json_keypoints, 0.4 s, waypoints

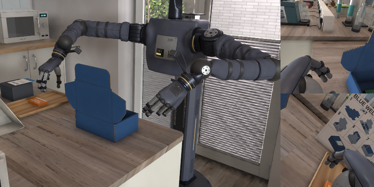R 601 -286 971, 6 1 -100, 99 11 6, 70, tips 15 4 125, 24 89 126, 6 89 126, -10 40 66, -21 39 60. L 579 265 1004, 14 -63 -77, -98 -22 0, 26, tips 15 -26 124, 23 -68 125, 6 -67 125, -10 -40 66, -22 -39 59. Base. Camera 1328 833 1379, -73 -60 -32, -64 77 2
{"right": {"points": [594.4, -287.5, 1090.8, 556.8, -290.6, 968.3, 646.1, -281.0, 973.7], "thumb": [14.7, 4.4, 124.6], "index": [24.2, 89.3, 125.7], "middle": [6.5, 89.4, 125.6], "ring": [-9.7, 40.4, 66.4], "little": [-20.9, 38.8, 60.0]}, "left": {"points": [562.4, 340.2, 1096.2, 556.9, 259.9, 1004.2, 601.8, 269.9, 1004.3], "thumb": [14.9, -26.1, 124.1], "index": [23.4, -67.6, 125.0], "middle": [6.4, -66.9, 125.1], "ring": [-9.9, -40.5, 66.2], "little": [-21.6, -39.2, 59.3]}, "base": [0.0, 0.0, 0.000]}

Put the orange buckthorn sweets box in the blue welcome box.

{"right": {"points": [628.7, -372.6, 1080.2, 581.0, -375.6, 960.3, 675.4, -369.4, 960.0], "thumb": [14.7, 2.0, 124.6], "index": [24.2, 91.0, 125.7], "middle": [6.5, 91.8, 125.6], "ring": [-9.7, 40.5, 66.4], "little": [-20.8, 39.2, 59.7]}, "left": {"points": [562.5, 340.2, 1096.0, 556.9, 259.9, 1004.1, 601.9, 269.9, 1004.2], "thumb": [15.1, -26.0, 124.1], "middle": [6.4, -66.6, 125.1], "ring": [-9.9, -40.6, 66.2], "little": [-21.4, -39.2, 59.4]}}
